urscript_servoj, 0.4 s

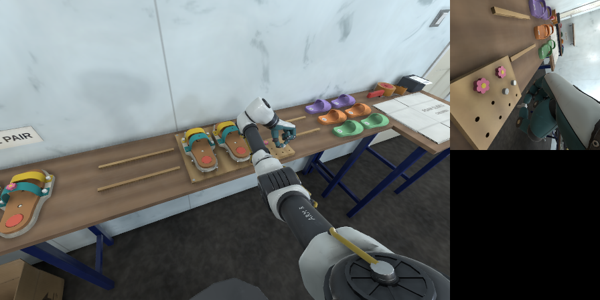R joints 51 24 47 -32 -100 46, 474 -571 43, -54 -9 -84, 17 -99 0, 2, tips 18 33 106, 19 57 108, 6 45 65, -10 42 58, -22 41 52. Torso joints 272. Base. Head -30 40. Camera 113 -47 583, 60 -38 -71, -49 -87 5
servoj([0.8844, 0.4191, 0.8181, -0.5513, -1.7476, 0.8103])
rq_move(249)
set_thumb([0.018, 0.033, 0.106])
set_index([0.019, 0.057, 0.108])
set_middle([0.006, 0.045, 0.065])
set_ring([-0.010, 0.042, 0.058])
set_little([-0.022, 0.041, 0.052])
set_torso([0.272])
set_base([0.000, 0.000, 0.0000])
set_head([-0.5176, 0.6982])

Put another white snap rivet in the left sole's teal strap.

servoj([0.8129, 0.2904, 1.0728, -0.6357, -1.7576, 0.6050])
rq_move(254)
set_thumb([0.017, 0.034, 0.105])
set_index([0.019, 0.053, 0.106])
set_middle([0.006, 0.044, 0.068])
set_ring([-0.010, 0.041, 0.060])
set_little([-0.021, 0.040, 0.054])
set_base([0.000, 0.000, 0.0002])
set_head([-0.5147, 0.6993])
